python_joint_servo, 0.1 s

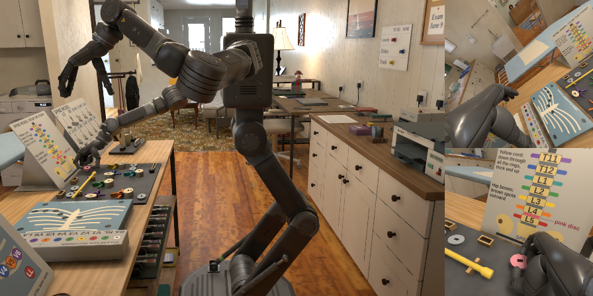R joints 52 15 -60 32 86 -30 -1, 624 -135 786, -2 46 -89, 100 5 0, 15, tips 18 25 107, 17 67 108, 6 44 64, -10 41 57, -22 41 52. L joints 72 70 -45 113 71 -91 36, 422 352 1178, -1 2 -100, -100 0 1, 96, tips 15 12 123, 21 -106 124, 4 -106 125, -13 -107 122, -28 -104 102. Torso joints 367. Base. Camera 96 1377 1297, -3 -96 -27, -100 4 -2
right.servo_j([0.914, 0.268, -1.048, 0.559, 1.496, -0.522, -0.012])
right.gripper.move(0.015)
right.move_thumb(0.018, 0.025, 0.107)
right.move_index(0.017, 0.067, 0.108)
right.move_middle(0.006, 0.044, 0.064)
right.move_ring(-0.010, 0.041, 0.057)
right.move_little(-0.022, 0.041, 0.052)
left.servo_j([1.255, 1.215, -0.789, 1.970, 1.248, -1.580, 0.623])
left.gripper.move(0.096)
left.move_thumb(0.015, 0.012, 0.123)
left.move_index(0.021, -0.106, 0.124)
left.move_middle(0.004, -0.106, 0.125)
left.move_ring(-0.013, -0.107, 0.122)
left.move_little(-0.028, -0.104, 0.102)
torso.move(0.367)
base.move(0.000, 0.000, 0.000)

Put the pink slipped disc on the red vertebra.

right.servo_j([0.922, 0.456, -1.114, 0.821, 1.426, -0.552, 0.223])
right.gripper.move(0.000)
right.move_thumb(0.017, 0.031, 0.104)
right.move_index(0.018, 0.059, 0.105)
right.move_middle(0.006, 0.045, 0.062)
right.move_ring(-0.011, 0.042, 0.056)
right.move_little(-0.022, 0.042, 0.051)
left.servo_j([1.256, 1.216, -0.788, 1.971, 1.248, -1.581, 0.624])
